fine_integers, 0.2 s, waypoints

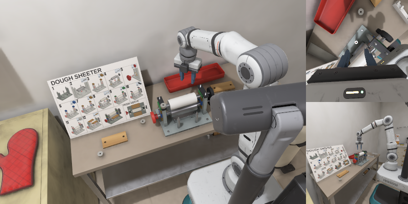R 496 68 946, 0 0 -100, -72 -69 0, 42. Base. Camera -227 367 1697, 65 -11 -75, -28 -95 -10
49628,6841,94595,-28863,12309,-43,4217,0,0,0

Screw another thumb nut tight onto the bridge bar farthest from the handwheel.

52592,1863,90996,-30912,5576,-14,4217,75,12,-10
